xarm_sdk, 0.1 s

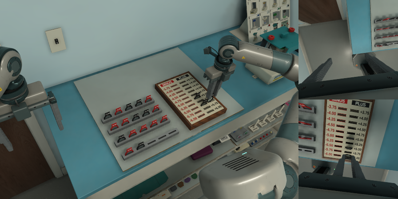R 495 -401 131, 0 0 -100, -1 -100 0, 23. L 502 318 328, 0 0 -100, 0 -100 0, 128. Base. Camera 21 271 917, 55 -38 -74, -52 -85 5
right.set_servo_cartesian([494.7, -400.6, 131.1, 179.8, 0.0, -0.4])
right.set_gripper_position(151)
left.set_servo_cartesian([501.5, 317.7, 327.5, -179.9, 0.1, 0.1])
left.set_gripper_position(850)
base.move(0.0, 0.0, 0.0)

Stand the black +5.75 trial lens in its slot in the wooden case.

right.set_servo_cartesian([493.7, -398.7, 108.1, 179.8, 0.0, -0.4])
right.set_gripper_position(0)
left.set_servo_cartesian([501.4, 317.7, 327.6, -180.0, 0.1, 0.1])
base.move(-0.1, 0.0, 0.0)
